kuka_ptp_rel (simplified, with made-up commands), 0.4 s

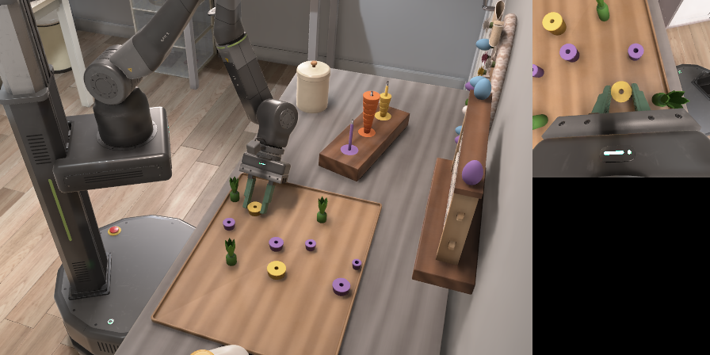R joints 25 52 107 -55 43 -30, 367 -323 23, -34 -46 -82, -81 59 0, 36. Torso joints 412. Base. Camera 229 -1293 934, 13 76 -64, 98 -18 -1

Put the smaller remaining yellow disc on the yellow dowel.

PTP_REL {A1 -0.55, A2 -2.97, A3 -0.11, A4 2.90, A5 1.97, A6 -3.35}
GRIP(1.1)
